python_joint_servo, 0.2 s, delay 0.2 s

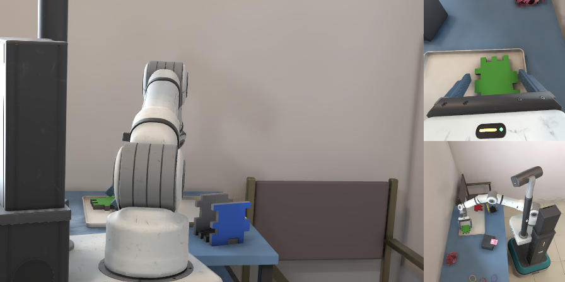R joints -66 66 57 42 75 57, 207 670 810, -66 10 -75, 15 99 0, 106. Torso joints 447. Base. Camera -352 -1114 1278, 42 89 -16, 91 -42 5
arm.servo_j([-1.145, 1.149, 0.998, 0.725, 1.313, 0.987])
arm.gripper.move(0.106)
torso.move(0.447)
base.move(0.000, 0.000, 0.000)

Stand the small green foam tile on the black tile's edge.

arm.servo_j([-1.139, 1.173, 0.971, 0.722, 1.319, 0.986])
